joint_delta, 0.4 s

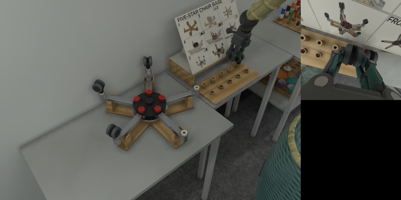R joints 162 22 -33 116 -8 -27 -15, 560 -608 123, 17 -5 -98, -29 -96 0, 41. Torso joints 532. Camera 192 629 1033, 43 -56 -71, -82 -57 -4

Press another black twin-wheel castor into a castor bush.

R578471544530483429363490
